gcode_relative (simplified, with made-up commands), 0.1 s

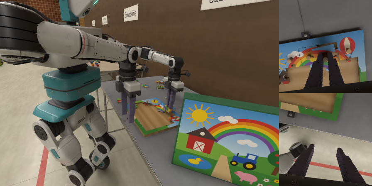R 412 -90 128, 0 0 -100, 79 -62 0, 58. L 547 199 65, 0 0 -100, 72 -69 0, 12. Base. Camera 639 -542 458, -33 85 -40, 92 38 4

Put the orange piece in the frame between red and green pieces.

T2 G91 G1 X1.0 Y-2.2 Z-3.3 A0.0 B-0.1 C-1.4 S0.0
